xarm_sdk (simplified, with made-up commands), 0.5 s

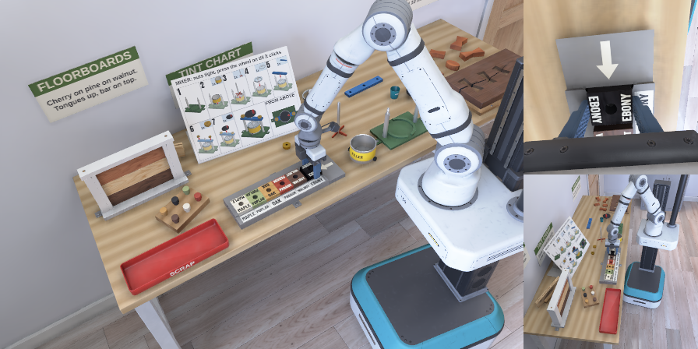R 371 -274 38, -1 0 -100, -16 99 0, 57. Base. Camera 751 659 1119, -15 -66 -73, -94 33 -10
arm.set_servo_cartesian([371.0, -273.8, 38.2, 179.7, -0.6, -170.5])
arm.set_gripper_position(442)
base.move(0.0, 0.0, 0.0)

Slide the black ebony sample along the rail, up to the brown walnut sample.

arm.set_servo_cartesian([382.6, -272.4, 38.6, 180.0, -0.2, -170.4])
arm.set_gripper_position(365)
